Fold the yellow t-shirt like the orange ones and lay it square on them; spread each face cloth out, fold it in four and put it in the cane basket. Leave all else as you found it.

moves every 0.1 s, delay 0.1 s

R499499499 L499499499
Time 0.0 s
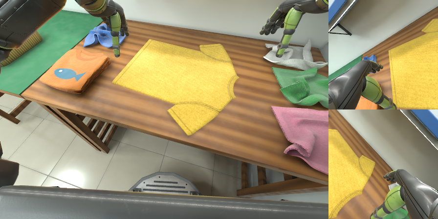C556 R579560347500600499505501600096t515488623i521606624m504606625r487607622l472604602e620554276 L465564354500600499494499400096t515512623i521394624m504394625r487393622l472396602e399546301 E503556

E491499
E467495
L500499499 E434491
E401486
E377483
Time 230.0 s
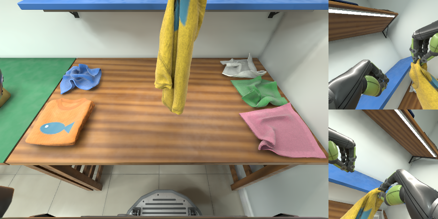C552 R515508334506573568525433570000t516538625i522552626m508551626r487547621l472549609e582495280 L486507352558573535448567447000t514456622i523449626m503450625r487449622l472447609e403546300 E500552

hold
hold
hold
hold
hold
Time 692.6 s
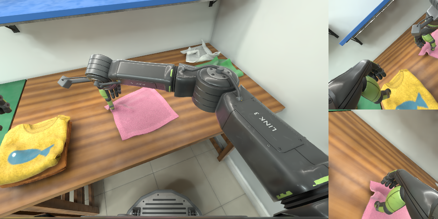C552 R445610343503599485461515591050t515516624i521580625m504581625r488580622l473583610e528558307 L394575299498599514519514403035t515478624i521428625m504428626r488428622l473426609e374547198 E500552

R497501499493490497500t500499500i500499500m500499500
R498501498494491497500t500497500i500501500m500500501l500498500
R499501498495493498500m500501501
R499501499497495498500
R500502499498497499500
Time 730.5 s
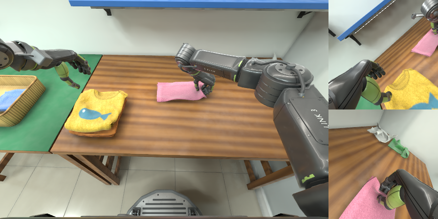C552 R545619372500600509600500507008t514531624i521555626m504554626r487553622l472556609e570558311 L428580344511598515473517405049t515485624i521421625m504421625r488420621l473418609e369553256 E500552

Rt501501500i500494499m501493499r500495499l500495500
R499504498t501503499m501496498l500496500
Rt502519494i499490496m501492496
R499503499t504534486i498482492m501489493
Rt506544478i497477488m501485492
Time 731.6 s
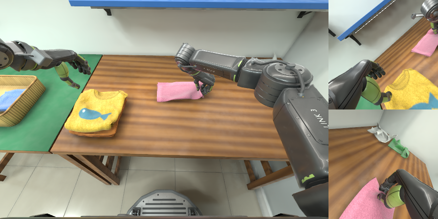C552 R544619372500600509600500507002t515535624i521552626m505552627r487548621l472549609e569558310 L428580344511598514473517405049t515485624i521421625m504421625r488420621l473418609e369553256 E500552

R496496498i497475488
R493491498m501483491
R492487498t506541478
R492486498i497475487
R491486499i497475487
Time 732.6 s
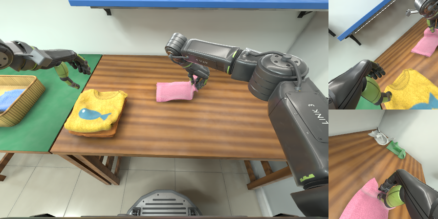C552 R535609371500600509600500507001t515536624i521551626m504551627r487547621l472549609e564553311 L428580343511598514473517405049t515485624i521421625m504421625r488420621l473418609e369553255 E500552

R490490498e487488502
R489490498
R489491498
R490492499
R493494499
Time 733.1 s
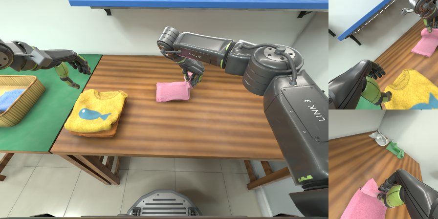C552 R529604371500600509600499507001t515536624i521551626m504551627r487547621l472549609e558549312 L428580343511598514473517405049t515485624i521421625m504421625r488420621l473418609e369553255 E500552

R494496499
R497497499
hold
hold
hold
hold
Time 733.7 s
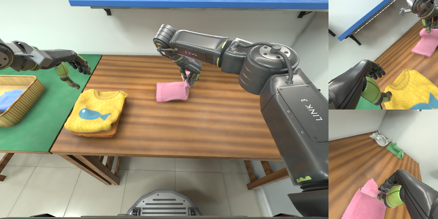C552 R526603371500600509600500507001t515536624i521551626m504551627r487547621l472549609e556548312 L428580343511598514473517405049t515485624i521421625m504421625r488420621l473418609e369553255 E500552

R497499498
R492499498
R487499498
R485499498
R485499498
R485500497
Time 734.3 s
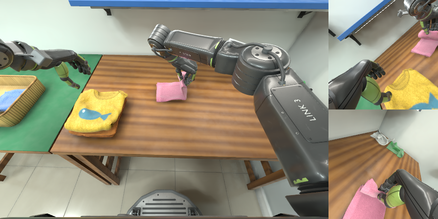C552 R521603371500600509600500507001t515536624i521551626m504551627r487547621l472549609e551548312 L428580343511598514473517405049t515485624i521421625m504421625r488420621l473418609e369553255 E500552

R486502497
R487504498
R487507499
R488510498
R489512498500500501500
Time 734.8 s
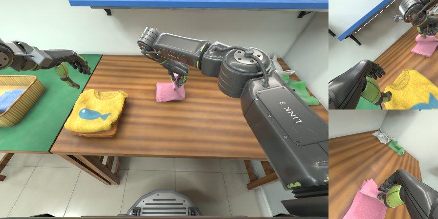C552 R513605370500600509600500507001t515536624i521551626m504551627r487547621l472549609e542550311 L428580343511598514473517405049t515485624i521421625m504421625r488420621l473418609e369553255 E500552

R490512499500500503500
R492511499500500505500
R495510498500500507500t506542477
R497507498500500506500
R499504499500500505500
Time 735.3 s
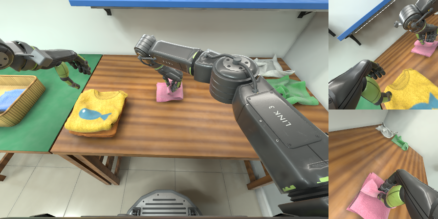C552 R507612370492599508600507507001t515536624i521551626m504551627r487547621l472549609e540554310 L428580343511598514473517405049t515485624i521421625m504421625r488420621l473418609e369553255 E500552

hold
hold
hold
Rt506541479m501484491
Rt503527488i498488494m500495495r499509502l498508502
Rt501497499i500512500m500511498r499521502l497521503
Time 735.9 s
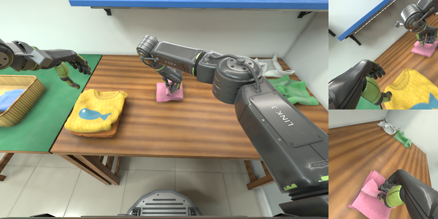C552 R507613370489599508599510507001t515536624i521551626m504551627r487547621l472549609e541554311 L428580343512598514473517405049t515485624i521421625m504421625r488420621l473418609e369553255 E500552

Rt500476500i500530500m500527500r499532501l500534500
Rt501470500i501526499m501530498r501528499
Rt500474500i500523498r502516498
Rt500490500i500509499m500510499r502507499l502506498
Rt500499500m500502500l501503499
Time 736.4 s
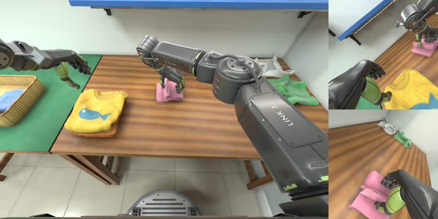C552 R507613370489599508599510507056t515510624i521581625m504582625r487582622l471584610e541554311 L428580343511598514473517405049t515485624i521421625m504421625r488420621l473418609e369553255 E500552

hold
Ri500499500
R500499499
R499499499
R499499498
R499499498
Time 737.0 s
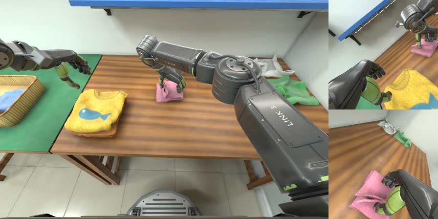C552 R506613370489599508599510506060t515509624i521584625m504585625r488584622l472587609e541554310 L428580343511598514473517405049t515485624i521421625m504421625r488420621l473418609e369553255 E500552

R498499499
R498499499
R498498499
R498498499
R498498498
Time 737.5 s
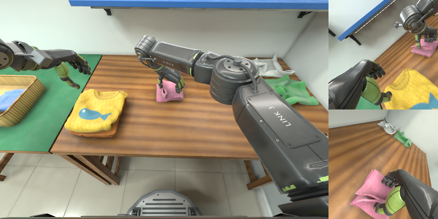C552 R505613370489599508599510506060t515509624i521584625m504585625r488584622l472587609e539554310 L428580343511598514473517405049t515485624i521421625m504421625r488420621l473418609e369553255 E500552

R498499498
R498499499
R499499499
R499498499
R498498498
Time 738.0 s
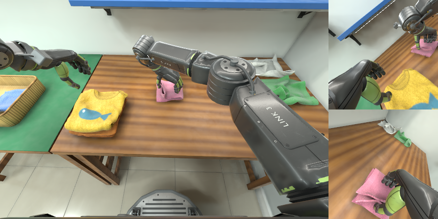C552 R504613369489599508599510506060t515509624i521584625m504585625r488584622l472587609e537555310 L428580343511598514473517405049t515485624i521421625m504421625r488420621l473418609e369553255 E500552

R498498498
R498499499
R498499499
R499499499
R499498499
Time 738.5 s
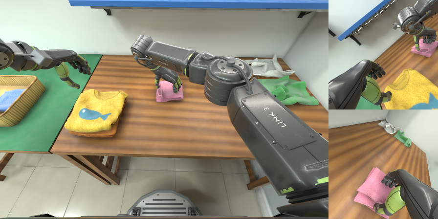C552 R502613369489599508599510507060t515509624i521584625m504585625r488584622l472587609e536555309 L428580343511598514473517405049t515485624i521421625m504421625r488420621l473418609e369553255 E500552

hold
R500499498
hold
R501499499
hold
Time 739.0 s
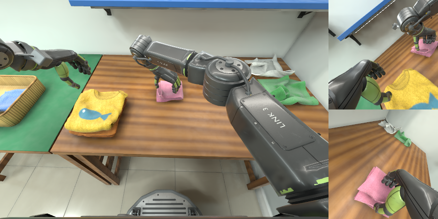C552 R501613369489599508599510506060t515509624i521584625m504585625r488584622l472587609e535555309 L428580343511598514473517405049t515485624i521421625m504421625r488420621l473418609e369553255 E500552

hold
R499498497500500503500
R497496495499500506500
R494495493499500508500
R492495492500500508500
R490496492500500507500
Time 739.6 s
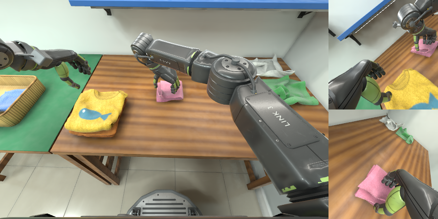C552 R499612368482598507598518506060t515509624i521584625m504585625r488584622l472587609e538554310 L428580343512598514473517405049t515485624i521421625m504421625r488420621l473418609e369553255 E500552

R489497493499500505500
R488499493499500503500
R487500493
R487500494500500501500
R487499495
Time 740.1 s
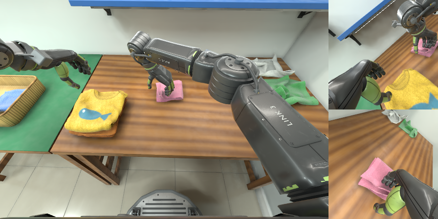C552 R492611364474596507597525506060t515509624i521584625m504585625r488584622l472587609e538554310 L428580343512598514473517405049t515485624i521421625m504421625r488420621l473418609e369553255 E500552

R486499497
R487498498
R491496498
R496493499
R499489499501500499500
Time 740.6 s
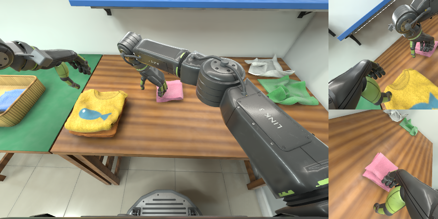C552 R485611363474596506596526506060t515509624i521584625m504585625r488585622l472587609e531554308 L428580343512598514473517405049t515485624i521421625m504421625r488420621l473418609e369553255 E500552

R500486499501500498500
R500484499500500497500
R500484500500500497500
R500486500
R501490500500500499500
